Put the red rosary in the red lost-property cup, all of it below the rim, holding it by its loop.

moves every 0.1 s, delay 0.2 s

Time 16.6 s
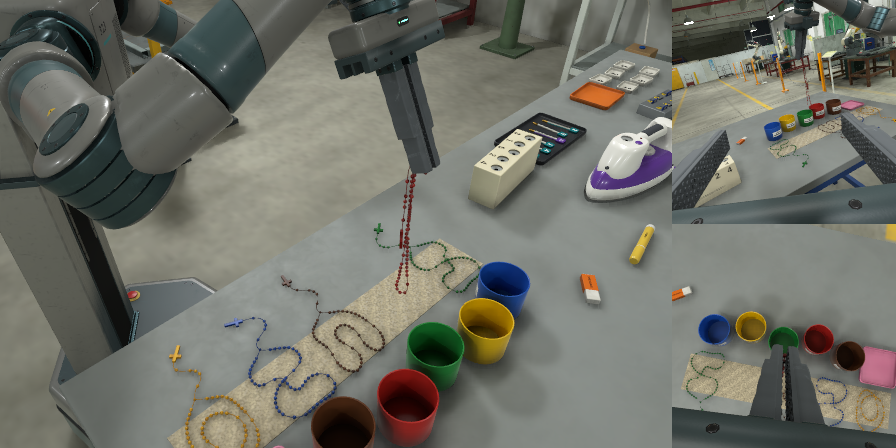C540 R524587374531590471431500427005e442569353 L494593530531507405405507469128e422650623

R497498474e486496492
R496499467
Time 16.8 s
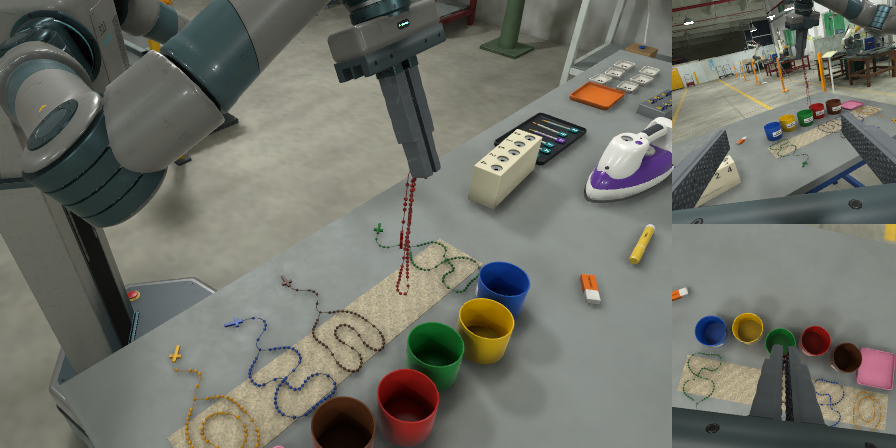C540 R523587372531590471431500427005e441568352 L494593530531507405405507469128e422650622

R497499462
R496499459
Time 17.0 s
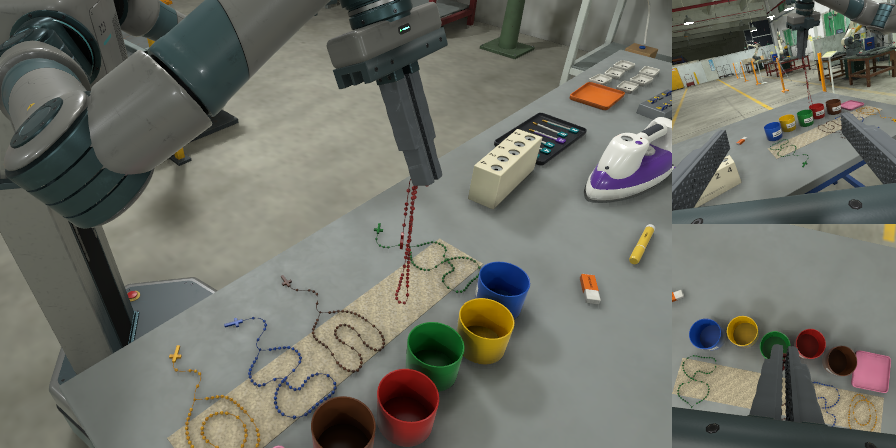C540 R523587368531590471431500427005e438567350 L494593530531507405405507469128e422650622

R496498458
R496498462
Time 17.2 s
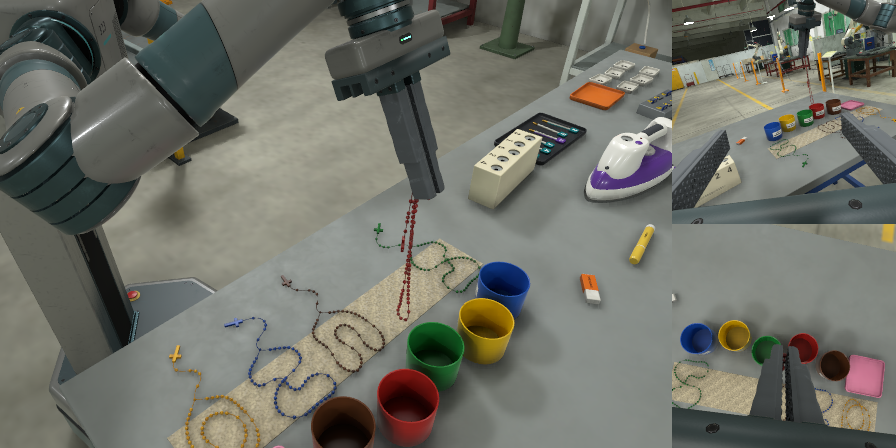C540 R523587360531591471431500427005e435568349 L494593530531507405405507469128e422650622

R497498466
R497498473
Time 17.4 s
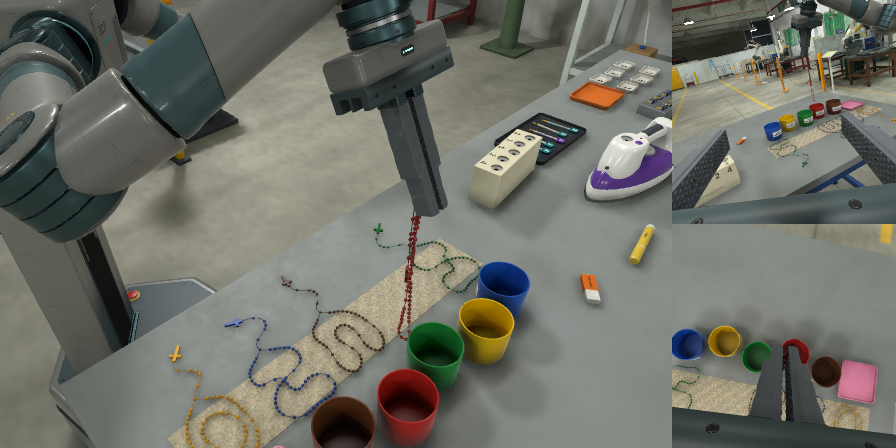C540 R522587353531591471431500427005e433569347 L494593530531507405405507469128e422650622

R498499478
R498502485500500500500
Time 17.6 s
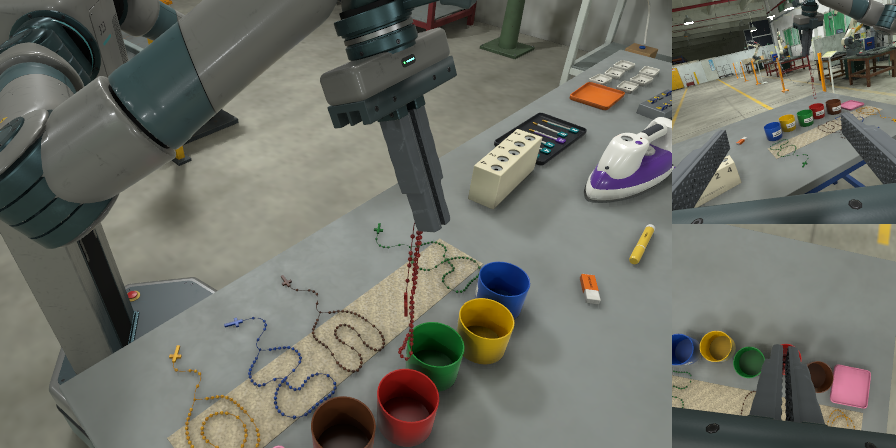C540 R522587347531591471431500427005e431569346 L494593530531507405405507469128e422650622

R498507490
R498517495
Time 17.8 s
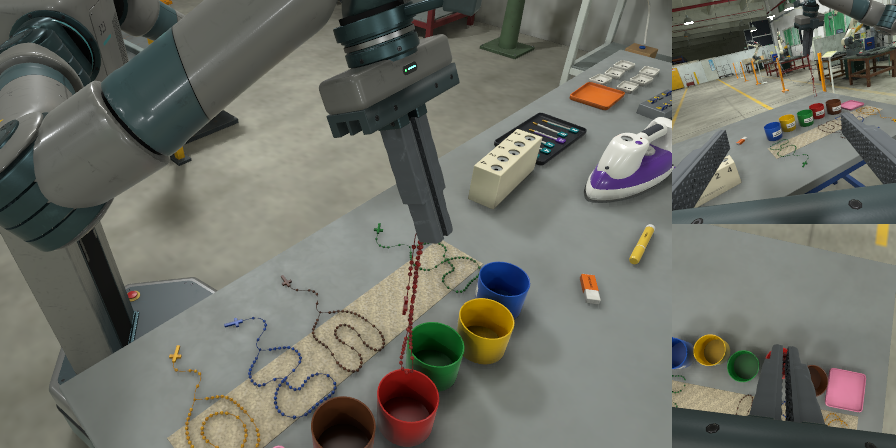C540 R522587344531590471431500427005e430570345 L494593530531507405405507469128e422650622

R498527499
R499539501
